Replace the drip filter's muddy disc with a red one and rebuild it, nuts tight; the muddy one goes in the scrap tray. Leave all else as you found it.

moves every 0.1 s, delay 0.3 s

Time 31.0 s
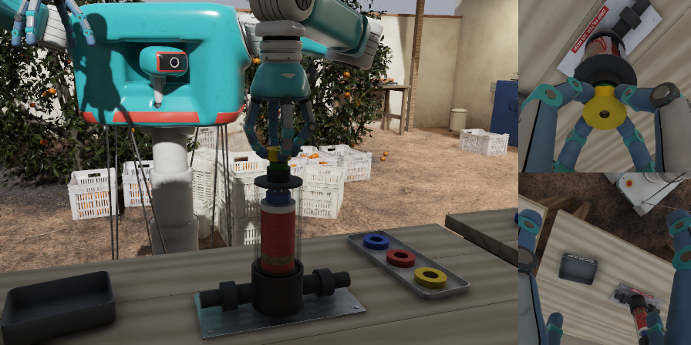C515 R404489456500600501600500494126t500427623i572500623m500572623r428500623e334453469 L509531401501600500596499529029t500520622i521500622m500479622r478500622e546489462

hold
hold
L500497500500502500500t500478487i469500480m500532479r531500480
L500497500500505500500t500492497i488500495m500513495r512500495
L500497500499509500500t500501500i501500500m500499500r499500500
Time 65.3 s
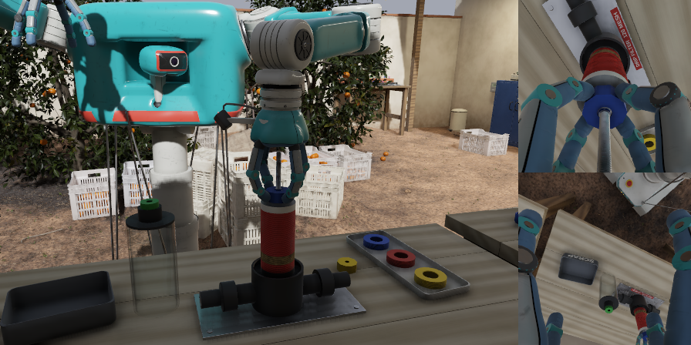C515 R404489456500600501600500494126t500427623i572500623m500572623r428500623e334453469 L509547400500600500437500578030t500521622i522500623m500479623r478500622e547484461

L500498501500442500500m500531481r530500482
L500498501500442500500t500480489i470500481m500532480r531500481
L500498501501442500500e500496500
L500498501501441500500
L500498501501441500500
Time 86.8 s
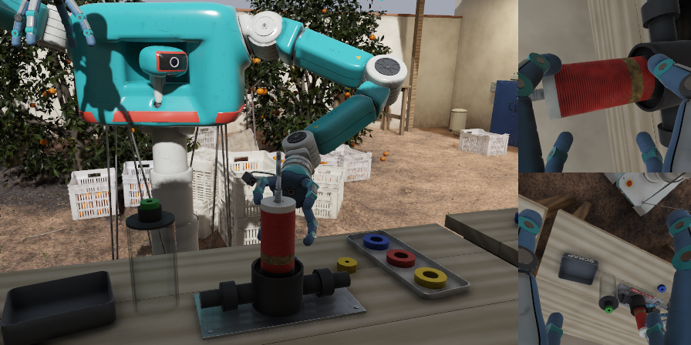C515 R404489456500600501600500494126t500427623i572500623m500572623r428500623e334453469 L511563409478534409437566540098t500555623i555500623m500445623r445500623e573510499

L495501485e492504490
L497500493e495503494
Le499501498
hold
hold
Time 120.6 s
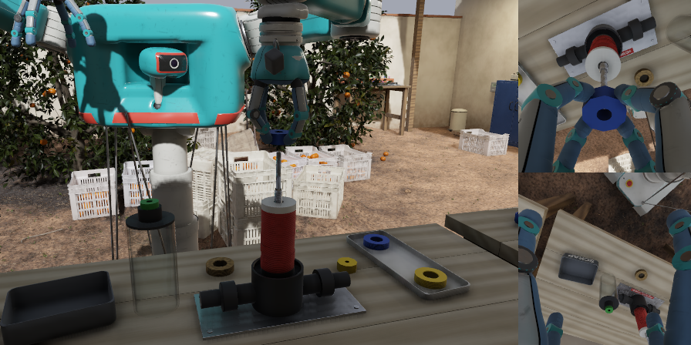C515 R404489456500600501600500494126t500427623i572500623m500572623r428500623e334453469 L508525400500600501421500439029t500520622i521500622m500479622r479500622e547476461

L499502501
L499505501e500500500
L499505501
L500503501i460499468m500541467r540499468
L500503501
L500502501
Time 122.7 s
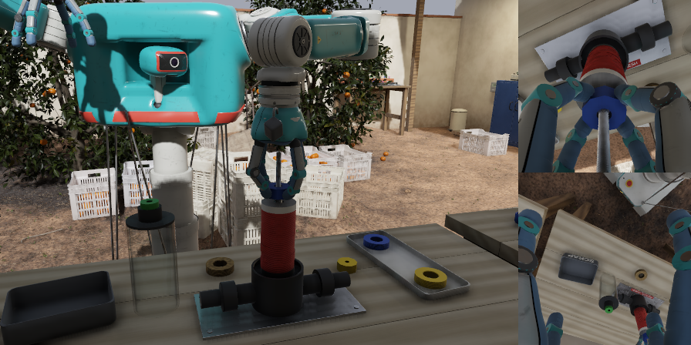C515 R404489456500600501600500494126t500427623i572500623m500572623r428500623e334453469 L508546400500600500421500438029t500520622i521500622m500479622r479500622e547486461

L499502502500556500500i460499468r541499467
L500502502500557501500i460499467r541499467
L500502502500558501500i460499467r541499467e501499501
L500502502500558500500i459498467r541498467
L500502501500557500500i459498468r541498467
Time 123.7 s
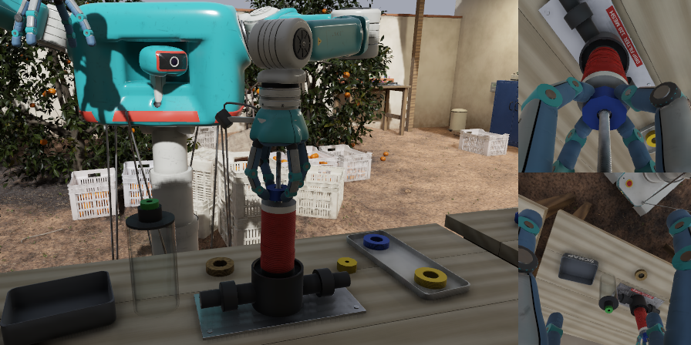C515 R404489456500600500600500494126t500427623i572500623m500572623r428500623e334453469 L508546400500600500463500593029t500520622i521500622m500479622r479500622e547486461

L500502501500558501500t500471480i459498466m500541465r541498466
L500502501500558500500i459498466r541498466
L499502501500557500500i459498466r541498466e498499498
L499502501500557501500i459498467r541498466
L499502501500557501500i459498466r541498466
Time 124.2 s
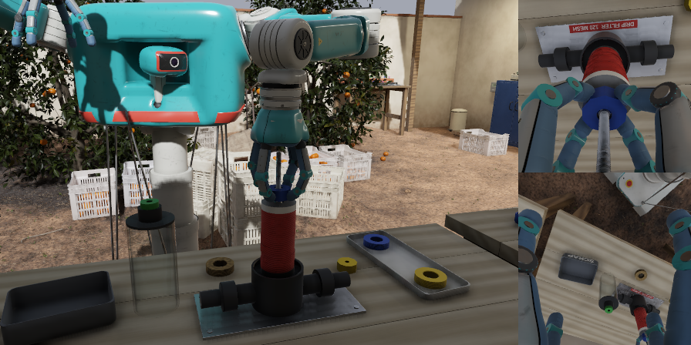C515 R404489456500600500600500494126t500427623i572500623m500572623r428500623e334453469 L509546400500600499565501576029t500520622i521500622m500479622r479500622e547486461

L499502501500559501500i459498466m500542465r541498466
L499502501500558501500i459498466r541498466e498499498
L499502501500557501500i459498466r541498466
L499502501500558501500i459498466r541498466
L499502501500558500500i459498466r541498466
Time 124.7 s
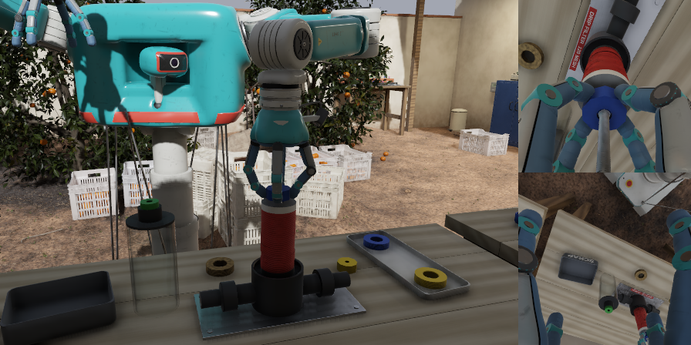C515 R404489456500600500600500494126t500427623i572500623m500572623r428500623e334453469 L509546400500600500598500478029t500520622i521500622m500479622r479500622e547485461

L499502501500557500500i459498466r541498466
L499502501500557501500i459498466r541498466e499500499
L499502502500558501500i459498466r541498466
L499502502500554501500i459498466r541498466
L499502502500534501500i459498466r541498466
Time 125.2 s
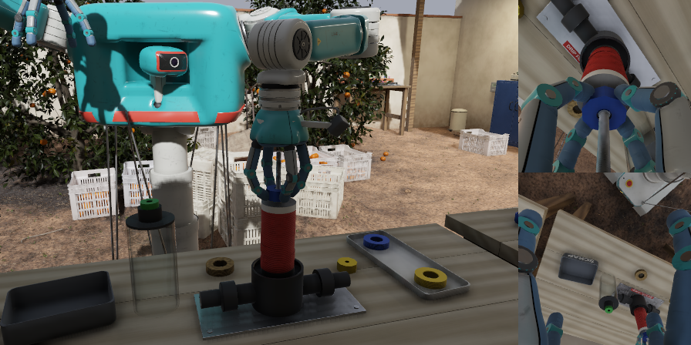C515 R404489456500600500600500494126t500427623i572500623m500572623r428500623e334453469 L509546400501600500527499404029t500520622i521500622m500479622r479500622e546485461

Li459498466r541498466
L499502502501503500500i459498466r541498466
L499502502501501500500i459498466r541498466
Li459498466r541498466
Lt500477486i466498477m500535476r534498476
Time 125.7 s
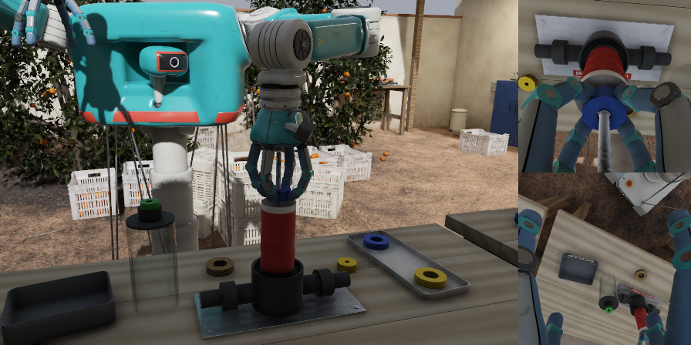C515 R404489456500600501600500494126t500427623i572500623m500572623r428500623e334453469 L508547400500600499456499410029t500520622i521500622m500479622r479500622e547485461

L499500501501498500500t500492496i486499494m500514494r514499494
L500499501501496500500t500501500i500500501m500499500r499500500
L500498501500492500500t500502500i502500500m500498500r498500500
L500497501500485500500t500503500i503500500m500497500r497500500
L500497501500468500500t500503500i503500500m500497500r497500500e501497501
L500497501500451500500t500503500i502500500
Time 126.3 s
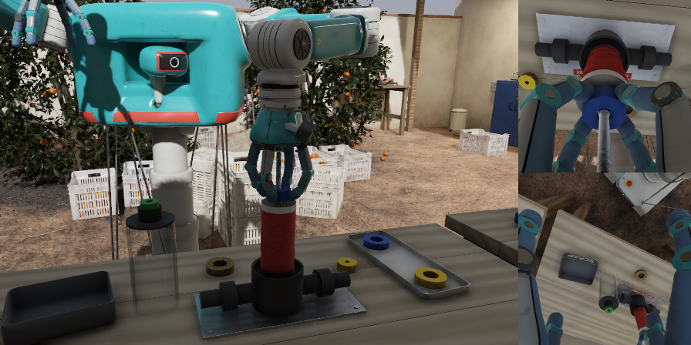C515 R404489456500600501600500494126t500427623i572500623m500572623r428500623e334453469 L508546400500600500457500410030t500521622i522500622m500478622r478500622e546485461

L500497501500443499500t500501500i502500500m500498500r498500500
L500499501501442499500t500502500i503500500m500498500r498500500
L500499501501442500500t500502501m500498500r498500500e500499500
L500498501500442500500t500503501r498500500
L500497501500442499500m500498500
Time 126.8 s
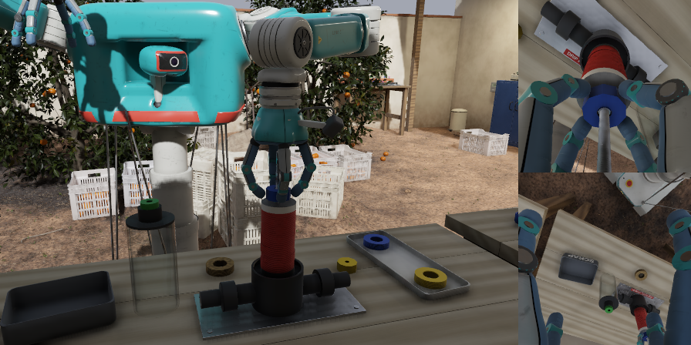C515 R404489456500600500600500494126t500427623i572500623m500572623r428500623e334453469 L508546400500600500526500403039t500526622i526500623m500474623r474500623e547485461

L500498501501442499500
L500499501500443499500i501500500
L500499500500442499500e499498499
L500499501500442500500
L500498501500442500500
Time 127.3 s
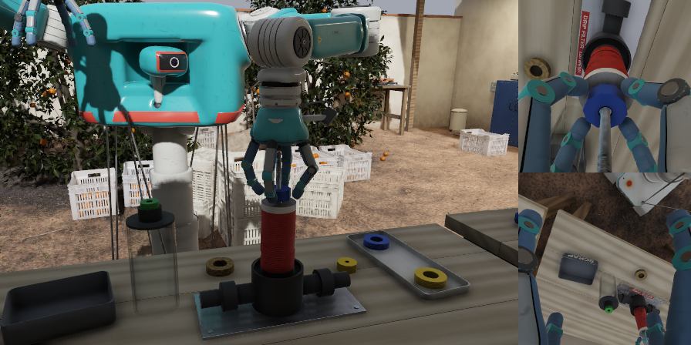C515 R404489456500600501600500494126t500427623i572500623m500572623r428500623e334453469 L508546400500600500598500479044t500529623i528500623m500471623r472500623e547485461

L500499501501442499500
L500499501501443499500
L500499501500442500500e500498499
L500498501500442500500
L500497501500443499500
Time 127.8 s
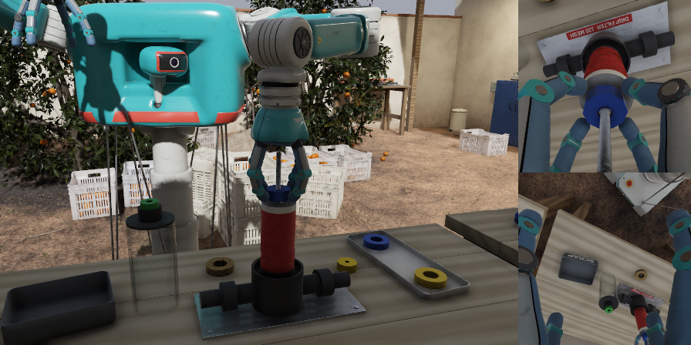C515 R404489456500600501600500494126t500427623i572500623m500572623r428500623e334453469 L508546400500600500563500578045t500529623i529500623m500471623r471500623e546485461

L500498501500442499500
L500499501500442499500
L500499501500442500500e501499501
L500499501500442500500
L500498501501442500500
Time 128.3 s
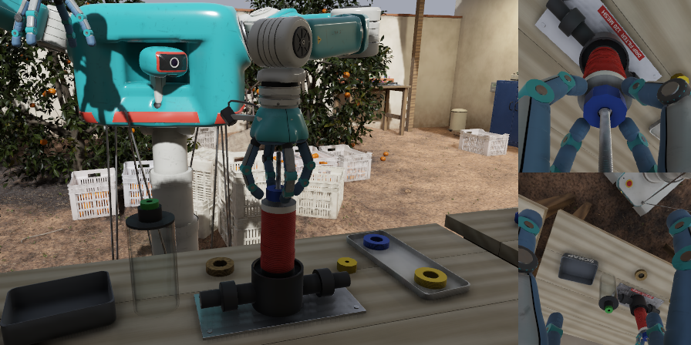C515 R404489456500600501600500494126t500427623i572500623m500572623r428500623e334453469 L508546400500600500460500592045t500529623i529500623m500471623r471500623e547485461

L500499501501442499500
L500499501500443499500e501499501
L500499501500443499500
L500498501500446500500
L500498501500466500500
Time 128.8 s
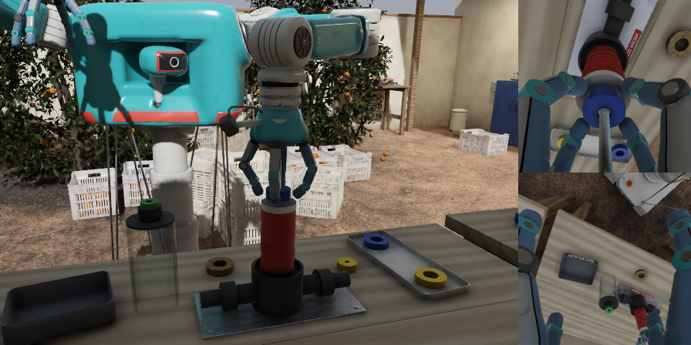C515 R404489456500600501600500494126t500427623i572500623m500572623r428500623e334453469 L508546400500600500400500505045t500529623i529500623m500471623r471500623e546486461

hold
L500499501500498500500
hold
hold
L500498501500503500500t500496500i496500500m500503500r503500500
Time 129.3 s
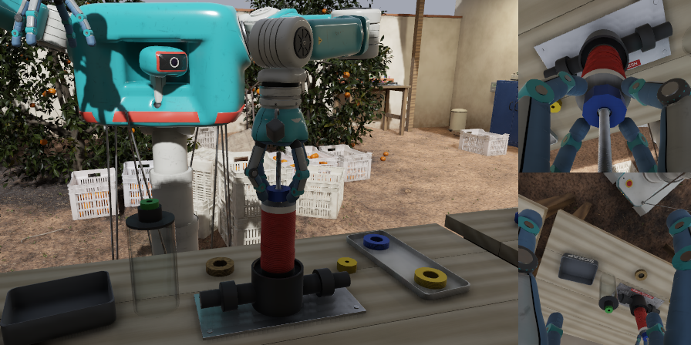C515 R404489456500600501600500494126t500427623i572500623m500572623r428500623e334453469 L508546400500600500422500437045t500529623i529500623m500471623r471500623e547486461

L500498501500505500500t500495500i491500500m500509500r504500500
L500498500500507500500i496500500
L500499500500513500500t500495500i495500500m500504500r504500500
L500499501499531500500t500495500i501500500m500499500r504500500
L500499501499549501500m500499500r504500500e500497499
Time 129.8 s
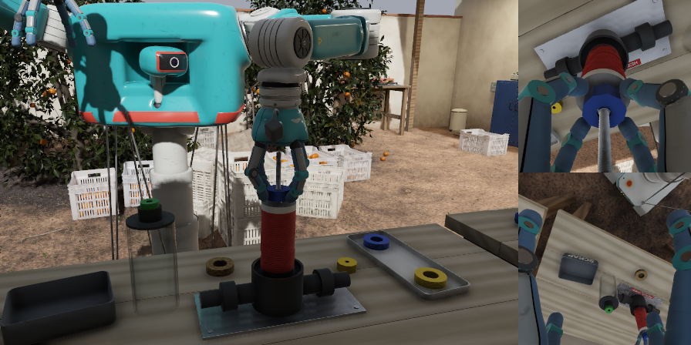C515 R404489456500600501600500494126t500427623i572500623m500572623r428500623e334453469 L508546400500600500421500439042t500527623i528500623m500472623r472500623e547486461

L500499501500556501500t500499500i499500500m500501500r502500500
L501499501500558500500t500487494i480500492m500521491r518500492
L501499501499558500500t500478487i468500481m500534480r531500481
L501498501499558501500i470500482r530500482
L500498501500558501500t500480489i473500484m500529483r527500484e500497500
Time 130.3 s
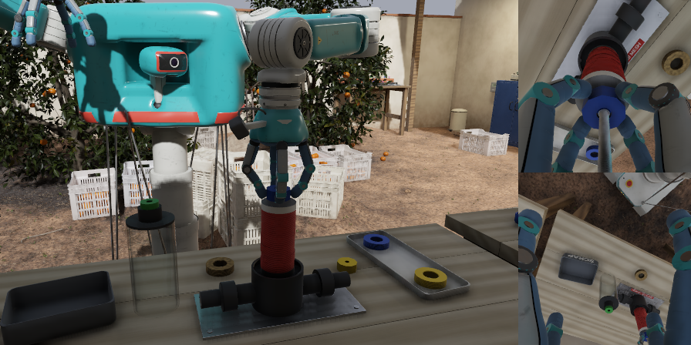C515 R404489456500600501600500494126t500427623i572500623m500572623r428500623e334453469 L508546400500600500400500502034t500522624i525500623m500475624r476500623e546485461

L500498500500559501500t500479488i472500483m500530482r528500483
L500498500499558501500t500478487i470500481m500532480r530500481
L500498500499558501500t500476486i468500479m500534478r532500479
L500498500499557500500t500474484i466500476m500537475r535500476
L500498500499558500500t500474483i465500475m500537474e500497500
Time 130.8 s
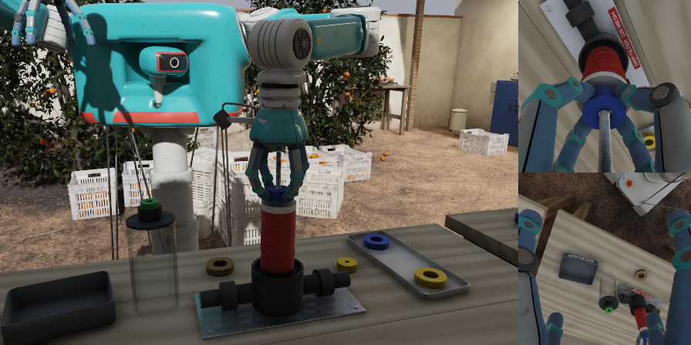C515 R404489456500600501600500494126t500427623i572500623m500572623r428500623e334453469 L508546400500600500457500590030t500521623i521500622m500478623r478500622e546485461

L500497500500558501500i465500476
L500497500500558501500
L499497500500558501500
L499497500499558501500t500474483i465500474m500537473r535500475e500498500
L499497500499557501500t500473483i464500474m500538473
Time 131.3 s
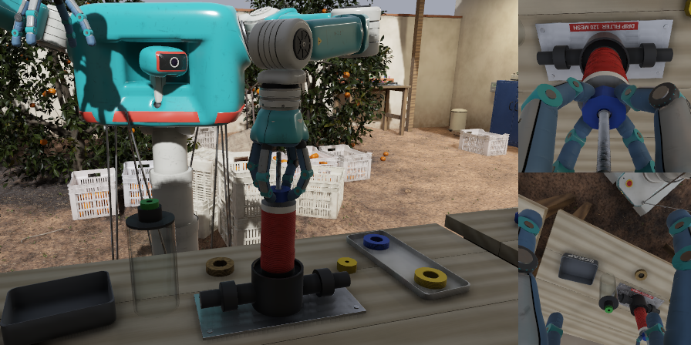C515 R404489456500600500600500494126t500427623i572500623m500572623r428500623e334453469 L509546400500600500561500579030t500521622i521500622m500478623r479500622e547485461

L499497500499559501500
L499497501500559501500m500538472r536500474
L499497501500558501500e499497499
L499497501499558501500
L499497501499558501500
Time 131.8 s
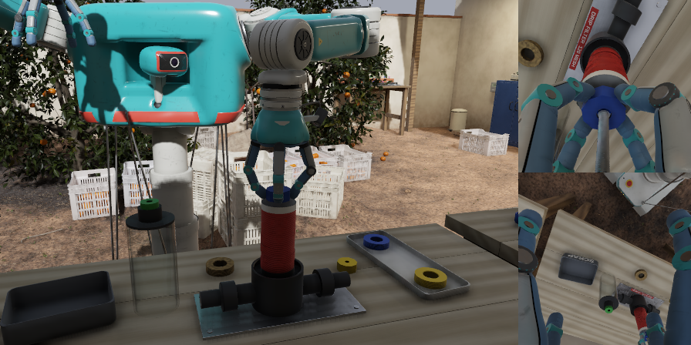C515 R404489456500600501600500494126t500427623i572500623m500572623r428500623e334453469 L509546400500600500598500481030t500520622i521500622m500478623r479500622e547485461

L499497501500557501500
L499497501500558500500
L499497502499558501500e500497499
L499497502499554501500
L500497502500533500500
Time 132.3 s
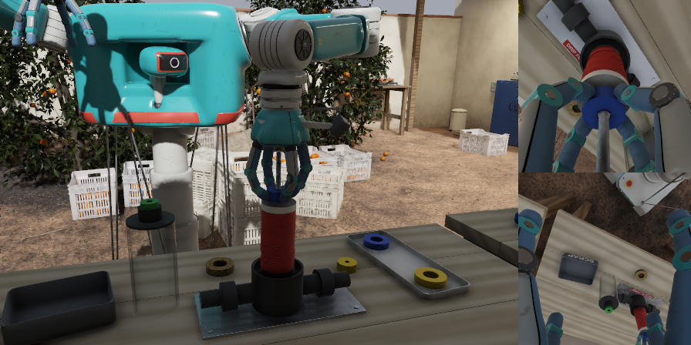C515 R404489456500600501600500494126t500427623i572500623m500572623r428500623e334453469 L509547400500600500538500408030t500520622i521500622m500478623r479500622e546485461

L500497502500512500500
hold
hold
L500497501500498500500t500479488i471500482m500531481r529500482
L500497501500495500500t500492497i489500496m500512496r511500496
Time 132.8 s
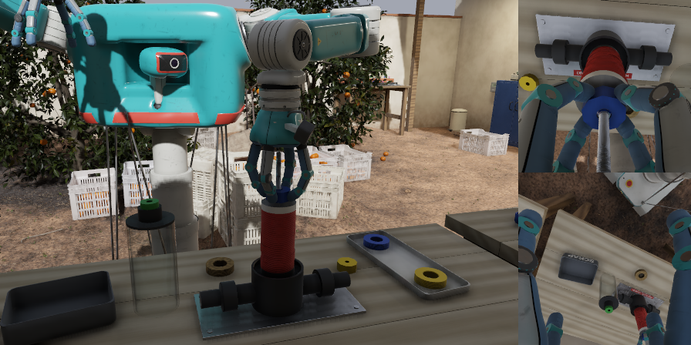C515 R404489456500600501600500494126t500427623i572500623m500572623r428500623e334453469 L508547400500600500456500410029t500520622i521500622m500478623r479500622e547485461

L500497502500491500500t500501500i501500500m500499500r499500500
L500497502500485500500t500502500i502500500m500498500r498500500
L500498501501468500500t500503500i503500500m500497500r497500500
L500498501501451500500t500503500i503500500m500497500r497500500
L500499501500444499500t500503500m500497500r497500500e499498499
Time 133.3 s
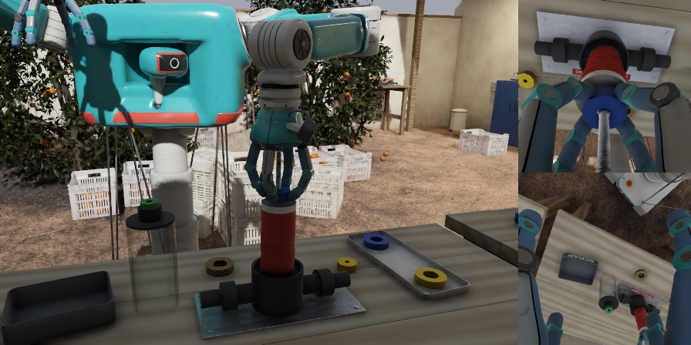C515 R404489456500600501600500494126t500427623i572500623m500572623r428500623e334453469 L508546400500600499462500407032t500522623i522500623m500477623r478500623e547485461

L500499501500442499500i502500500r498500500
L500498501500442499500t500502500i502500500r498500500
L500499501501442499500t500502500i502500500m500499500
L500499501500442500500i502500500m500499500
L500499501500442500500r499500500e501499501
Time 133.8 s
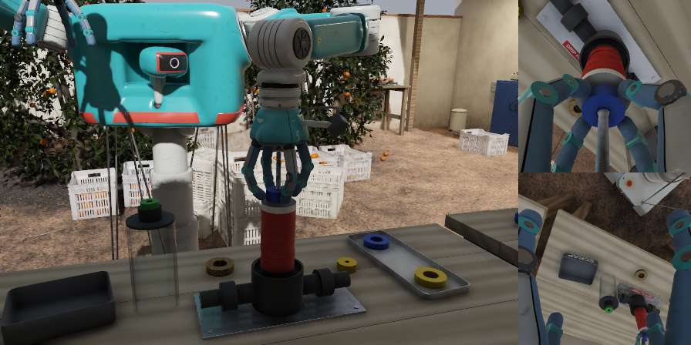C515 R404489456500600501600500494126t500427623i572500623m500572623r428500623e334453469 L508546400500600500536500407039t500526623i526500623m500473623r474500623e546484461

L500498501500442499500t500501500
L500498501501442499500
L500499501501443500500
L500499501500442500500e500499499
L500499501500442499500
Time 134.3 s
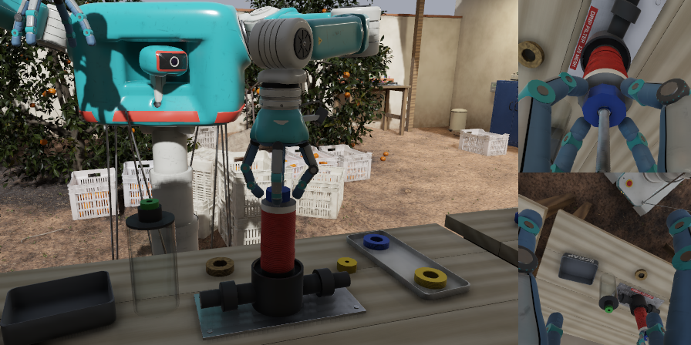C515 R404489456500600500600500494126t500427623i572500623m500572623r428500623e334453469 L508546400500600500600500501043t500528623i528500623m500472623r472500623e546485461

L500498501500442499500
L500498501500443499500
L500498501500443500500e501499501
L500499501500442500500
L500499501501441500500
